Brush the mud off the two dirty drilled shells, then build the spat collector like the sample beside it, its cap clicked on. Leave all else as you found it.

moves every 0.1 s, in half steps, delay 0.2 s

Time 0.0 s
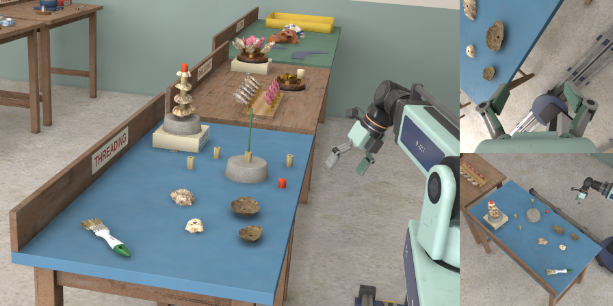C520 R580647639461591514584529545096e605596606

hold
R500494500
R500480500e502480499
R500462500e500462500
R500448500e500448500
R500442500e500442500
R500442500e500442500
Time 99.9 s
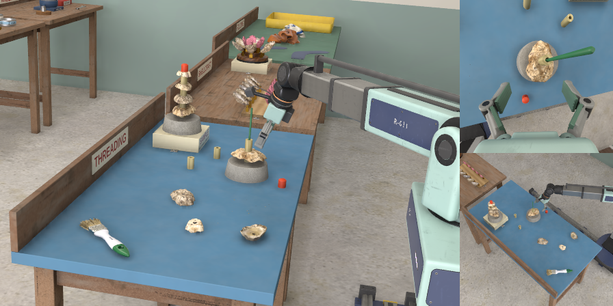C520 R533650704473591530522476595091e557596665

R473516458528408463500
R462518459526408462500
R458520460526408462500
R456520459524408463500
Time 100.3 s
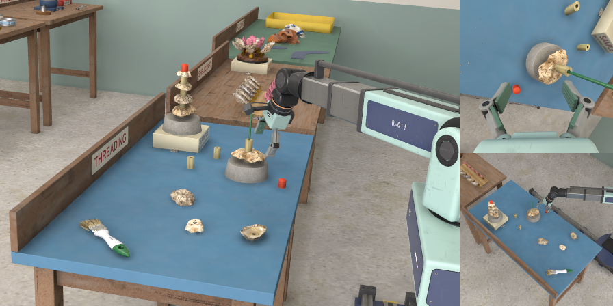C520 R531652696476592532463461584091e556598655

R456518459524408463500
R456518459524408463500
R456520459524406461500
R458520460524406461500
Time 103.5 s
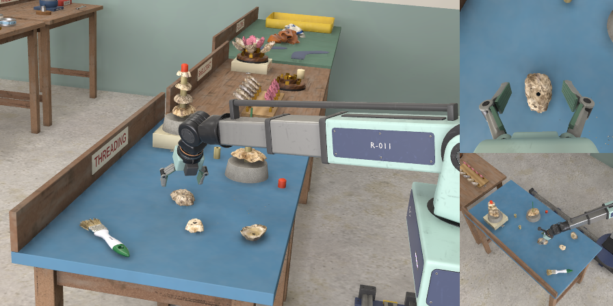C520 R475672665483585550595500531091e503619620

R506536500501490498500
R506548500
R504544499
R502528501
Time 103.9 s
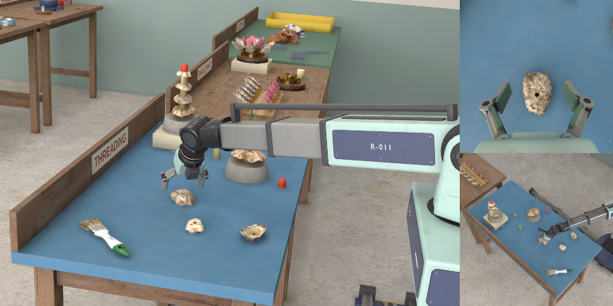C520 R476676665482585550594500534091e504621621

hold
R500504500
hold
hold
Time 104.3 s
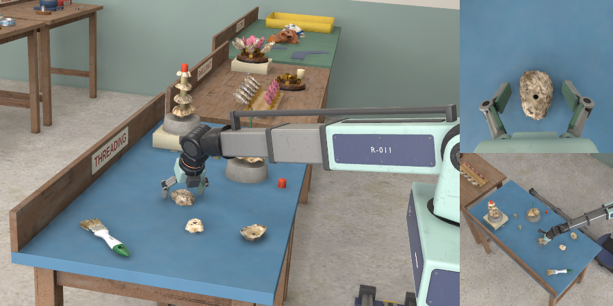C520 R476681665482585550594500535091e505626621

R500500500500500500460
R500500500500500500460
R500500500500500500460
R500500500500500500473
hold
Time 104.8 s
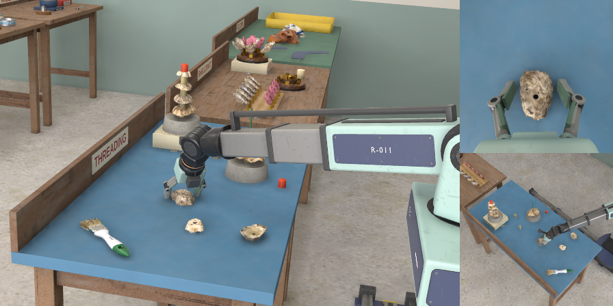C520 R476680665481585550594500535062e505626620

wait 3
R505462510
R511418518
R526386533500502500500
R538384545500506500500
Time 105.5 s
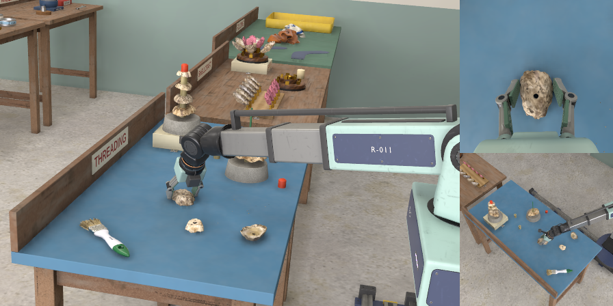C520 R476679665482585550594500535062e505625621

R548392556500508500500
R552396562500508500500
R554396564500508500500
R553398566500508500500
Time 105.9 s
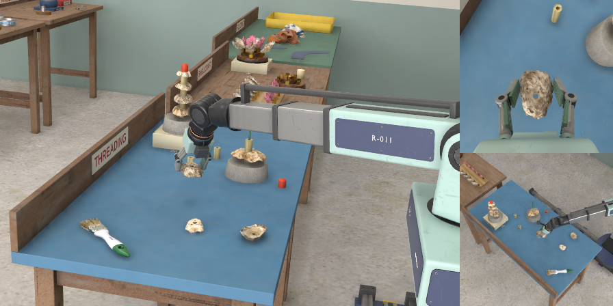C520 R482660672483585550595500532062e509608627

R555402567500508500500
R560408571502508501500
R565416576502508501500
R569428584500508500500
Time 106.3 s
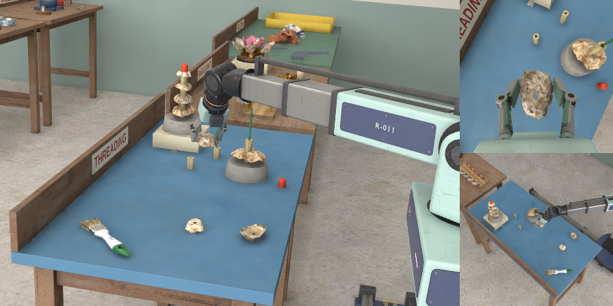C520 R492641684485585550596500528062e516592636

R573442591501508498500
R578456595501508498500
R581470598502508501500
R581480598500508500500
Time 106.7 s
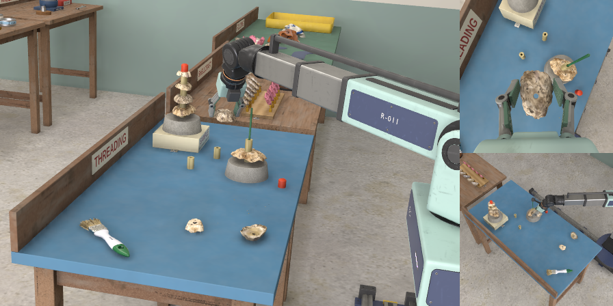C520 R504628698488585551597500523062e525581649

R572492587500508500500
R558500570
R537502543
R517502520
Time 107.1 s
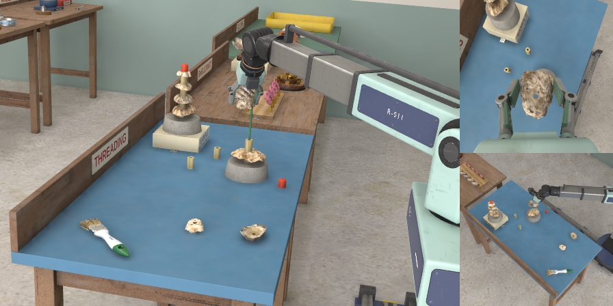C520 R518624715490585552598500519062e535577664

hold
hold
R499500498500502500500
hold
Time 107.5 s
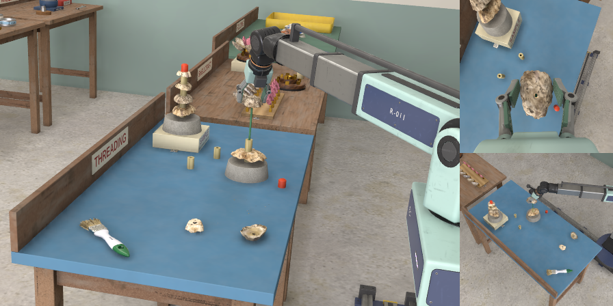C520 R522624721491585552598500518062e539577669

R500500500
R500502500
R501512496
R500524492
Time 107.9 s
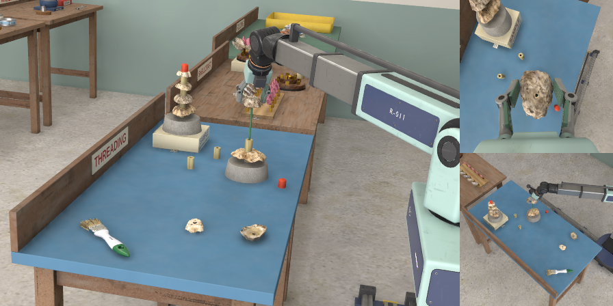C520 R522624721491585552599500517062e539577669

R500534494
R499536496
R500542500
R500550500
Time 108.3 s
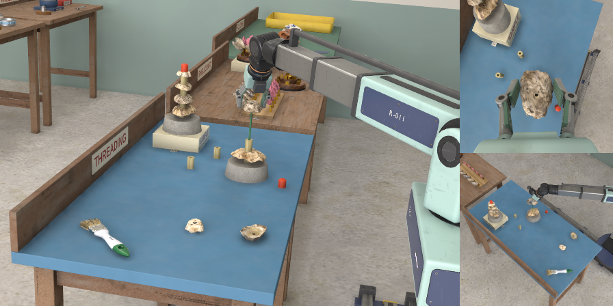C520 R522628720491585552599500517062e539580668

R500570500
R500586500
R500592500
R502584501
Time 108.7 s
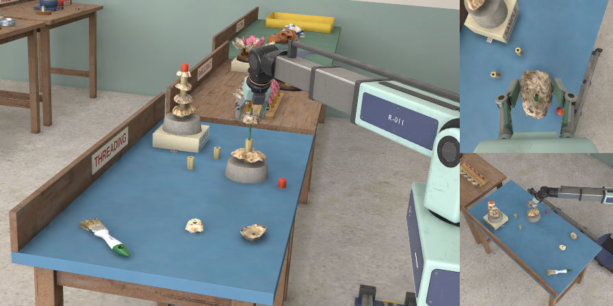C520 R522638720491585552599500517062e539588668

R502566501
R502548499
R500526500
hold
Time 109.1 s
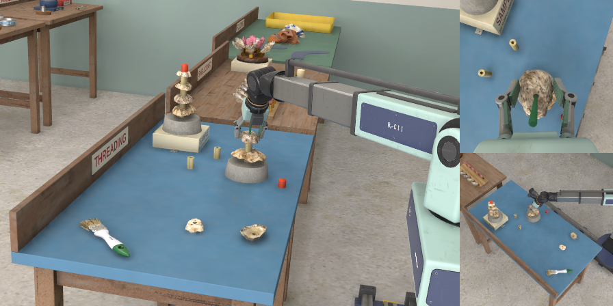C520 R522653720491585552599500517062e539601668

R500504500
hold
hold
R500504500501500498523
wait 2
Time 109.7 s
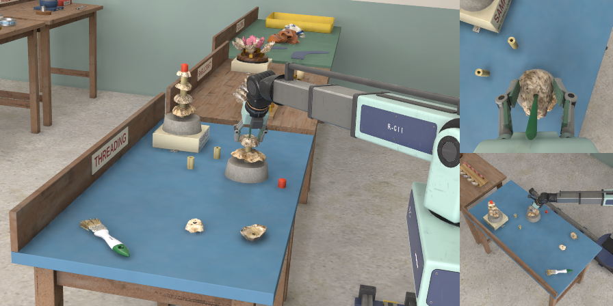C520 R522654720491585552599500517062e539604668

hold
hold
hold
hold
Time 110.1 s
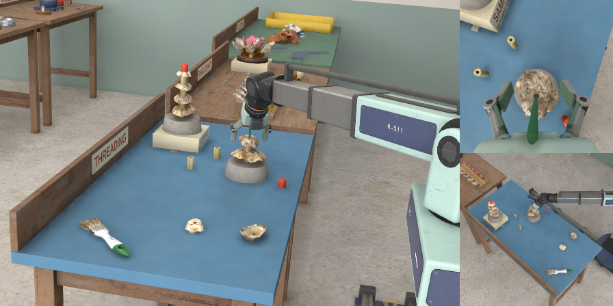C520 R522655720492585552599499517085e539604668

hold
R503458482499500502465
R506418468499504502500
R502384473498508501500
R490382497496512499500
R469408541496514499500
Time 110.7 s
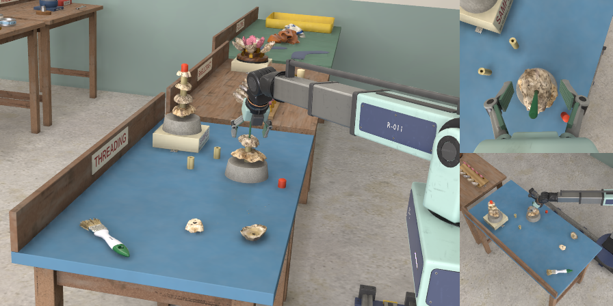C520 R523649717491585552599500516078e539599666

R446438573494516498500
R431476596494516500500
R427506603494516500500
R433540595496516501500
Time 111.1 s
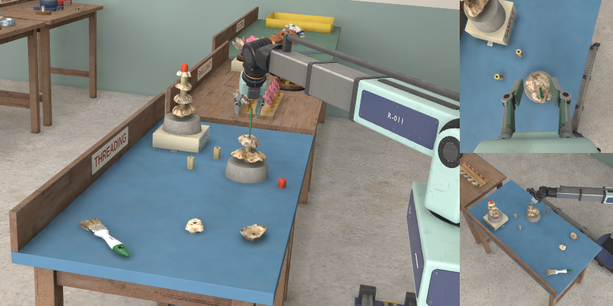C520 R519632721496586550600500508050e533583671

R441570582496516501500
R455596566496516501500
R466610550496516499500
R474620536496514499500
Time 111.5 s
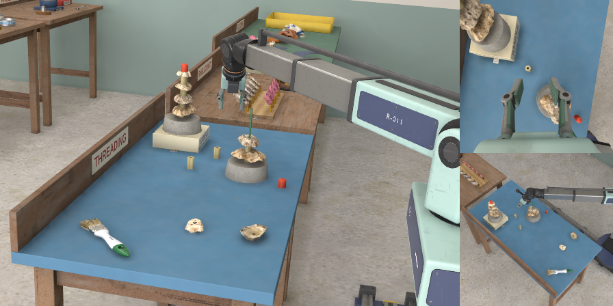C520 R507636738501588547600500498050e519586690

R479618529496514501500
R484604524498512501500
R488584519498510501500
R491552510
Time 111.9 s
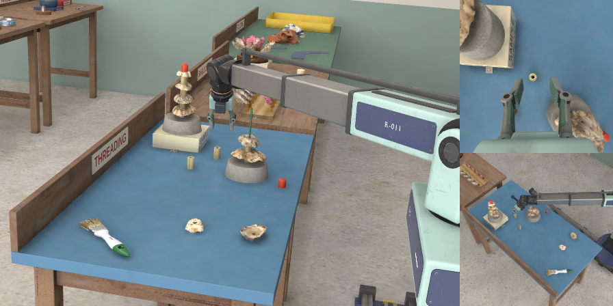C520 R501657746505589545599500489050e511604699

R494524505
hold
hold
R500518500
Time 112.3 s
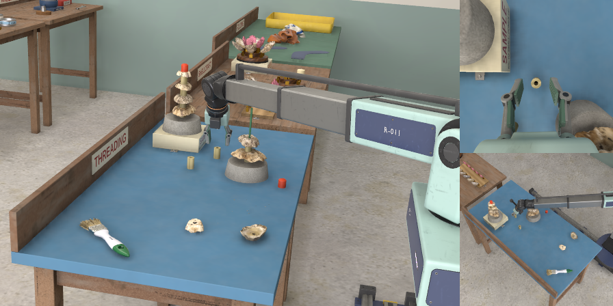C520 R499668749507590543599500484050e508614703

R500536500
R498548499
R498544499
R500528500
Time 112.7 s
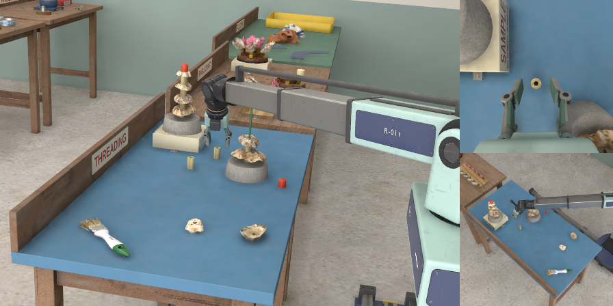C520 R499671749507590543599500484050e508616703

hold
hold
R500500500
hold
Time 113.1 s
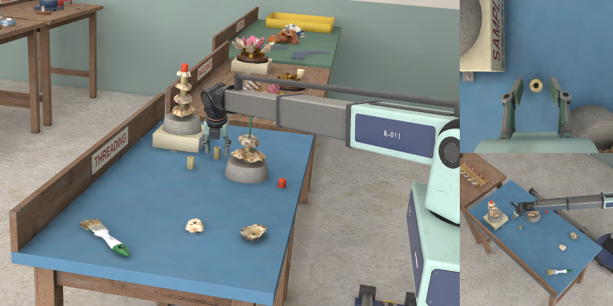C520 R499677749507590543599500485050e508621703

R500500500498500499462
hold
hold
hold
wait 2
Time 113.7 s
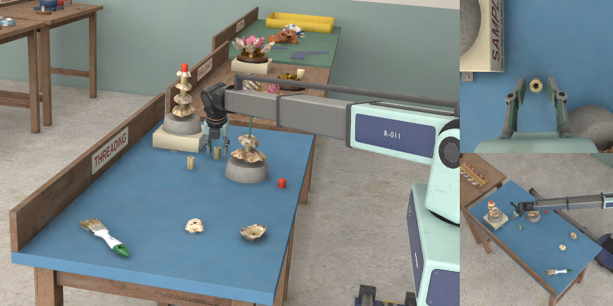C520 R499677749507590543599500485030e508621703

hold
hold
R501454498
R503408497500498500500
R509370492
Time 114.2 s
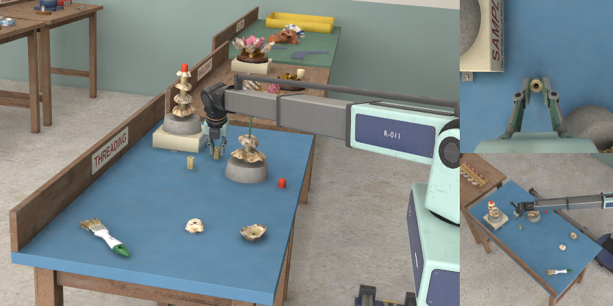C520 R499676749507590543599500485020e508621703

R514366490
R517368484500498500500
R522372475
R531378459500498500500
